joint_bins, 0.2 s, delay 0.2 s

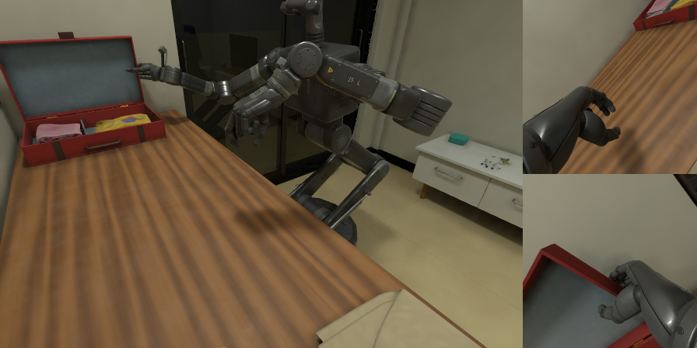R joints 52 45 -20 90 -30 -80 154, 633 -571 232, 90 -44 -1, -44 -90 0, 44, tips 15 17 124, 21 76 125, 4 76 125, -12 77 121, -27 79 110. L joints 98 72 -65 106 85 -70 15, 536 325 193, 10 -4 -99, -93 35 -10, 30, tips 15 -24 125, 24 -69 125, 6 -69 125, -10 -40 66, -21 -39 59. Torso joints 172. Base. Camera 839 884 471, -45 -74 -51, -85 52 0

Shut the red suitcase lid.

123 133 128 134 128 136 128 118 128 128 128 128 128 128 128 128 128 128 128 128 128 128 128 128 128 128 128 128 128 128 80 128 128 128 128 128 128 128 128 128 128 128 128 128 128 128 128 128 128 128
